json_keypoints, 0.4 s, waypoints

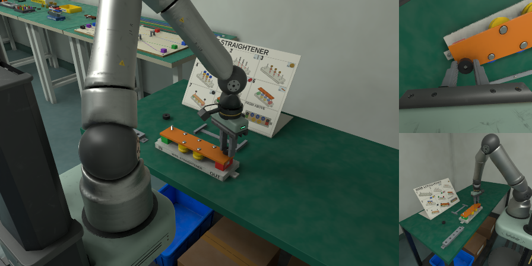R 415 -30 73, 0 0 -100, 28 96 0, 29. Base. Camera -244 -451 627, 66 53 -54, 63 -77 1
{"arm": {"points": [414.4, -29.4, 192.6, 408.0, -53.1, 72.6, 421.6, -6.0, 72.5]}, "base": [0.0, 0.0, 0.000]}

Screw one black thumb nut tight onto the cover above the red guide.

{"arm": {"points": [414.4, -29.4, 192.7, 405.9, -60.3, 72.7, 423.7, 1.2, 72.7]}}
